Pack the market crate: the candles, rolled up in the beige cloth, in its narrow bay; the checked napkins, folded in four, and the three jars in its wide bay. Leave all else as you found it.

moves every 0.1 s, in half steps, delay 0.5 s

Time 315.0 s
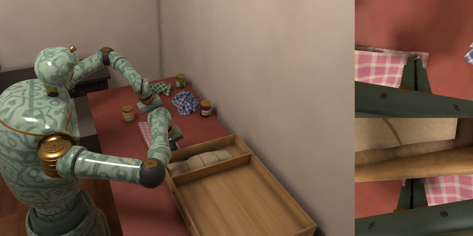C537 R497725482523597509410525465002e479671404 L474725543523597509590475535002e411659589

R497498499
hold
hold
R503500501498500504530 L503498501498500504530
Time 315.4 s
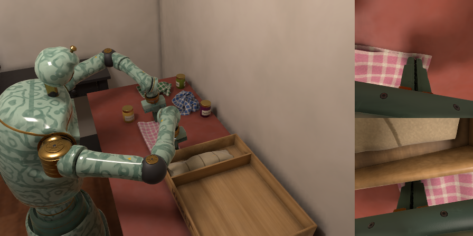C537 R497726481508600504407509464002e480671408 L473726543509600503593491536002e414660587

R505498501497500506500 L505498501497500506500
R509498504497500506500 L509498504498500508500
R511498503497500506500 L509498504499500505500
R508494502497500506500 L508494502497500506500
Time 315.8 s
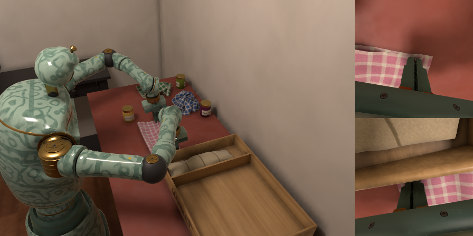C537 R497726481508600504407509464002e480671408 L473727543509600503593491536002e414660587

R504490502497500506500 L505490501497500506500
L503490501499500505500
R500496500
hold
